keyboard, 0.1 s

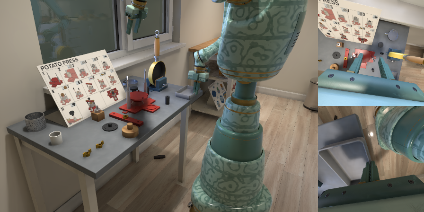R 220 526 1317, -11 98 -16, 83 0 -55, 2. L -131 166 1232, -28 94 19, 57 0 82, 46. Base. Camera 1312, 0 42 91, 100 -1 0

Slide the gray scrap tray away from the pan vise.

R> d2 s1 x2
